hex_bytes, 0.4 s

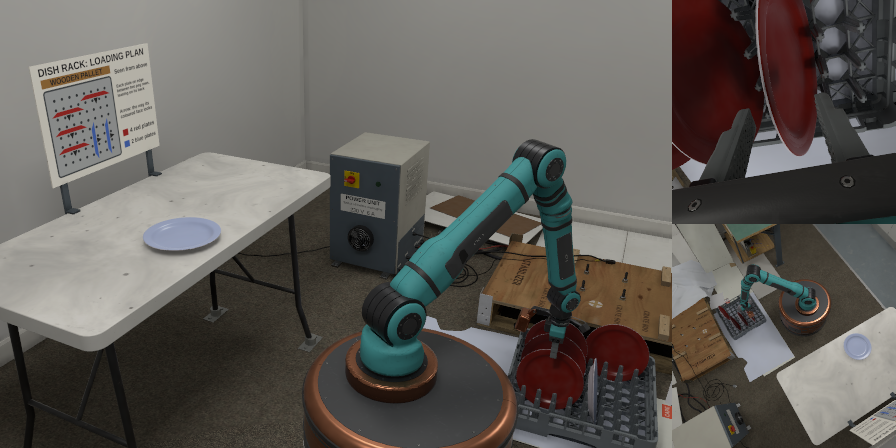R 772 1316 1818, 4 100 7, -40 8 -91, 52. Base. Camera 1574, 0 42 91, 100 0 0

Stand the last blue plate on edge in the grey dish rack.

5159204C972977687E87C800800800
